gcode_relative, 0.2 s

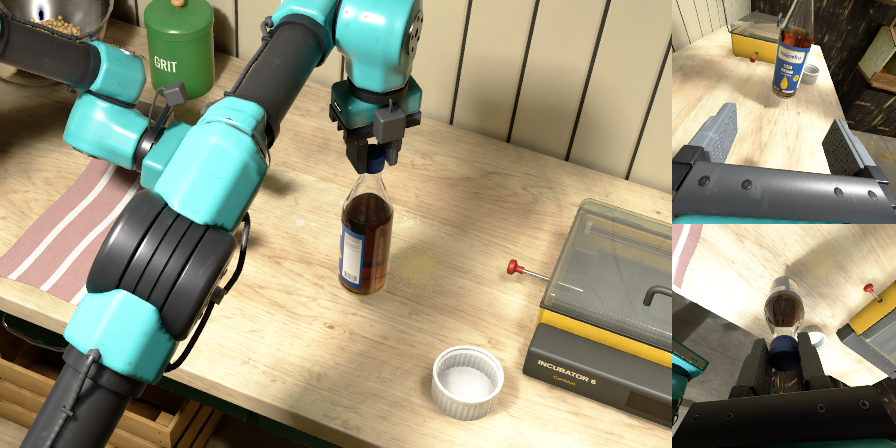R 755 -87 282, 1 -1 -100, 92 -39 1, 31. L 686 102 148, 39 -91 -17, -92 -40 0, 94. Camera -27 -718 1190, 53 46 -72, 69 -72 5

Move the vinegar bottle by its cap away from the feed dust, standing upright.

T1 G91 G1 X-24.4 Y30.1 Z-1.5 A0.0 B0.0 C0.0 S0.0
